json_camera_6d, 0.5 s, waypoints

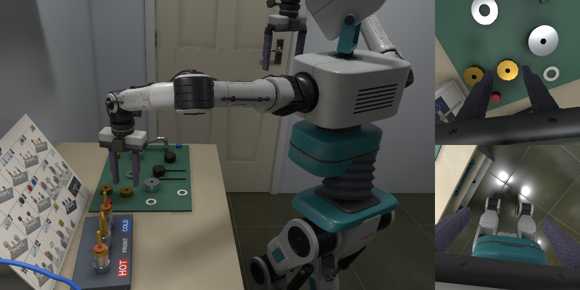R 224 -280 1312, -6 89 45, 86 -18 48, 128. L -280 110 1149, -5 89 45, 99 12 -12, 52. Base. Camera 685, 6 -89 -45
{"right": {"position": [0.224, -0.280, 1.312], "rotation": [-0.508, -0.412, 0.757, 0.859, -0.181, 0.478], "gripper": 0.128}, "left": {"position": [-0.280, 0.110, 1.149], "rotation": [0.157, -0.436, 0.886, 0.986, 0.118, -0.116], "gripper": 0.052}, "base": [0.000, 0.000, 0.000]}

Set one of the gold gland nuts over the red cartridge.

{"right": {"position": [0.224, -0.280, 1.312], "rotation": [-0.508, -0.412, 0.757, 0.859, -0.181, 0.478], "gripper": 0.128}, "left": {"position": [-0.280, 0.115, 1.151], "rotation": [-0.407, -0.426, 0.808, 0.912, -0.135, 0.388], "gripper": 0.052}, "base": [0.000, 0.000, 0.000]}
